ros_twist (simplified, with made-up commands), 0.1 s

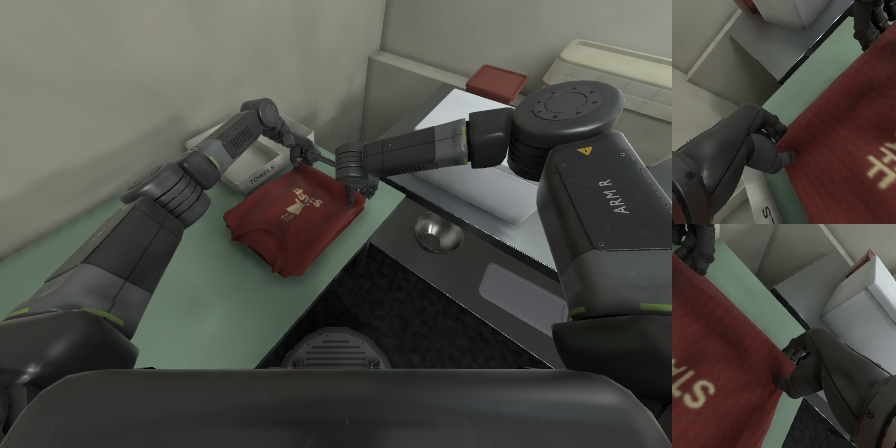R 519 -52 58, -8 7 -99, 89 -45 -11, 17, tips 15 31 125, 21 63 125, 4 63 125, -12 63 122, -28 65 109. L 654 111 58, -8 6 -99, -62 78 10, 17, tips 15 -30 125, 21 -63 126, 4 -63 125, -13 -63 121, -28 -65 109. Base. Head 0 54. Camera 84 0 578, 55 0 -83, 0 -100 0

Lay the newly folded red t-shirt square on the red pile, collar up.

right_twist: {linear: {x: 0.012, y: -0.007, z: 0.001}, angular: {x: 0.00, y: 0.00, z: 0.00}}
right_gripper: {position: 0.028}
right_thumb: {thumb_x: 0.000, thumb_y: 0.000, thumb_z: 0.000}
right_index: {index_x: 0.000, index_y: 0.000, index_z: 0.000}
right_middle: {middle_x: 0.000, middle_y: 0.000, middle_z: 0.000}
right_ring: {ring_x: 0.000, ring_y: 0.000, ring_z: 0.000}
right_little: {little_x: 0.000, little_y: 0.000, little_z: 0.000}
left_twist: {linear: {x: 0.005, y: -0.008, z: 0.003}, angular: {x: 0.00, y: 0.00, z: 0.00}}
left_gripper: {position: 0.027}
left_thumb: {thumb_x: 0.001, thumb_y: 0.015, thumb_z: -0.004}
left_index: {index_x: 0.000, index_y: 0.000, index_z: 0.000}
left_middle: {middle_x: 0.000, middle_y: -0.012, middle_z: 0.000}
left_ring: {ring_x: 0.000, ring_y: 0.000, ring_z: 0.000}
left_little: {little_x: 0.000, little_y: 0.000, little_z: 0.000}
cmd_vel: {linear: {x: 0.000, y: 0.000}, angular: {z: 0.00}}
head: {pan: 0.00, tilt: 0.00}
